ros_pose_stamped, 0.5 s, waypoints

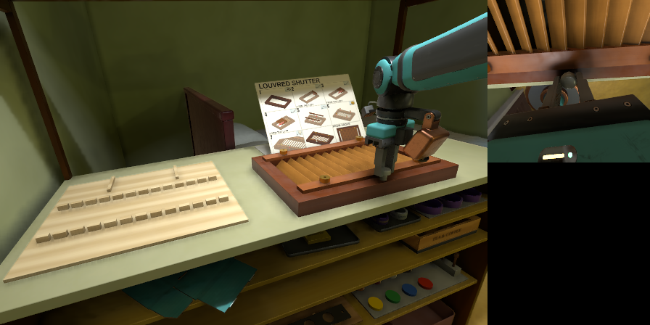R 535 -40 69, 0 0 -100, 42 -91 0, 29. Base. Camera -43 322 346, 93 -2 -37, -4 -100 -7
pose: {position: {x: 0.5351, y: -0.0404, z: 0.0688}, orientation: {x: 0.977, y: 0.214, z: 0.001, w: 0.000}}
gripper: {position: 0.0285}
base: {forward: 0.0000, left: 0.0000, turn_left: 0.000}

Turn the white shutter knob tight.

pose: {position: {x: 0.5351, y: -0.0408, z: 0.0687}, orientation: {x: 0.689, y: 0.725, z: 0.000, w: -0.001}}
gripper: {position: 0.0405}
